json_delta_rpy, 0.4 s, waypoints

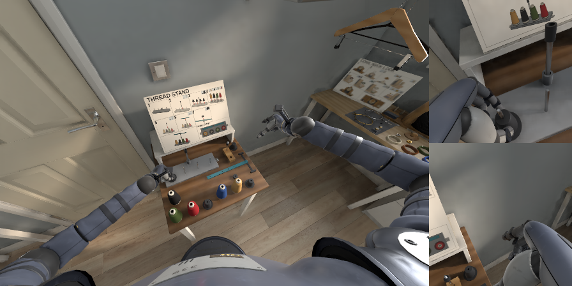R 598 -289 272, 29 50 -82, 86 -50 0, 65, tips 15 -7 124, 15 101 125, 7 44 74, -10 40 66, -22 39 60. L 509 195 53, 13 -32 -94, -94 -34 -2, 15, tips 15 -25 124, 15 -65 125, 7 -45 63, -10 -43 56, -22 -42 51. Base. Camera 126 -8 766, 63 -7 -77, -10 -99 0

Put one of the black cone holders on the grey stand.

{"right": {"position": {"x": -53.9, "y": 57.3, "z": -10.3}, "rotation": {"roll": 0.0, "pitch": 0.0, "yaw": 0.1}, "grip": 0.43, "thumb": {"thumb_x": -0.2, "thumb_y": 15.5, "thumb_z": 0.3}, "index": {"index_x": 0.0, "index_y": -14.1, "index_z": 0.7}, "middle": {"middle_x": 0.0, "middle_y": 0.0, "middle_z": 0.1}, "ring": {"ring_x": -0.1, "ring_y": -0.2, "ring_z": -0.1}, "little": {"little_x": 0.8, "little_y": -0.2, "little_z": -0.6}}, "left": {"position": {"x": -1.7, "y": 1.5, "z": 9.2}, "rotation": {"roll": -0.2, "pitch": 0.2, "yaw": 0.2}, "grip": 0.21, "thumb": {"thumb_x": 0.0, "thumb_y": 4.7, "thumb_z": 0.0}, "index": {"index_x": 0.1, "index_y": -4.7, "index_z": 0.0}, "middle": {"middle_x": 0.0, "middle_y": 0.5, "middle_z": 0.7}, "ring": {"ring_x": -0.1, "ring_y": -0.2, "ring_z": -0.1}, "little": {"little_x": 0.4, "little_y": 0.0, "little_z": -0.1}}, "base": {"forward": 0.2, "left": 0.0, "turn_left": 0.0}}
